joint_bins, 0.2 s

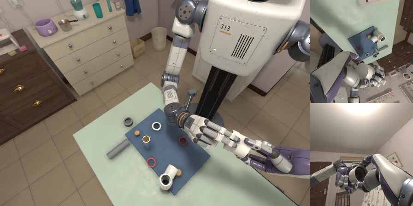R joints 21 2 -31 100 121 -31 -54, 489 132 1121, 0 100 0, 50 0 87, 51, tips 14 13 124, 24 79 125, 7 79 125, -10 43 56, -22 42 51. L joints 49 60 -33 107 117 -80 131, 489 167 1119, 1 -100 0, 0 0 100, 50, tips 15 -12 125, 24 -77 126, 6 -77 126, -10 -40 66, -21 -39 59. Torso joints 708. Base. Camera 720 55 1529, -44 -35 -83, -57 82 -4

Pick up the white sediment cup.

128 128 128 128 128 128 128 95 128 128 128 128 128 128 128 128 128 128 128 128 128 128 128 128 127 128 128 128 128 128 89 130 104 121 127 139 127 128 139 125 129 128 125 129 128 126 128 128 128 128
